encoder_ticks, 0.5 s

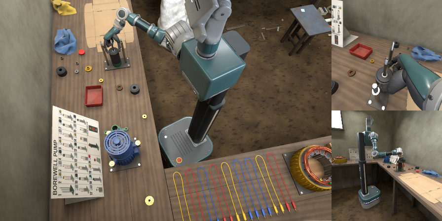R joints -19 31 65 85 75 -87 -26, 271 -555 936, 15 48 -86, 96 -29 0, 37, tips 16 11 124, 16 80 125, 7 45 63, -10 43 56, -22 42 51. Torso joints 814. Base. Camera 466 403 2036, -23 -37 -90, -87 48 3
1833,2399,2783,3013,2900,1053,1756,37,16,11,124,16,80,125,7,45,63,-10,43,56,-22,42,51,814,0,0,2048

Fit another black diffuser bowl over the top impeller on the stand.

1833,2396,2782,3013,2898,1054,1755,44,16,5,124,16,86,125,7,45,63,-10,41,56,-22,42,51,813,0,0,2048
